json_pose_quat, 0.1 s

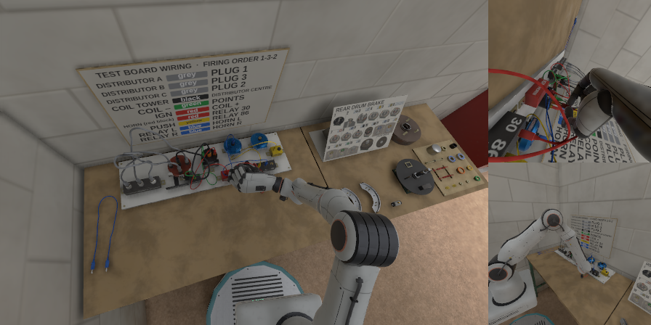R 696 146 126, 86 44 -26, -44 90 8, 0, tips 24 51 155, 26 77 157, 9 64 90, -14 61 80, -31 59 72. Base. Camera 300 244 989, 42 -14 -89, -9 -99 11
{"arm": {"position": [0.696, 0.146, 0.126], "rotation": [0.583, -0.157, 0.779, 0.166], "gripper": 0.000, "thumb": [0.024, 0.051, 0.155], "index": [0.026, 0.077, 0.157], "middle": [0.009, 0.064, 0.090], "ring": [-0.014, 0.061, 0.080], "little": [-0.031, 0.059, 0.072]}, "base": [0.000, 0.000, 0.000]}

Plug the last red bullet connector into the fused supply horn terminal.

{"arm": {"position": [0.704, 0.151, 0.096], "rotation": [0.574, -0.211, 0.777, 0.151], "thumb": [0.025, 0.064, 0.149], "index": [0.028, 0.065, 0.150], "middle": [0.009, 0.065, 0.089], "ring": [-0.015, 0.062, 0.079], "little": [-0.031, 0.059, 0.073]}}
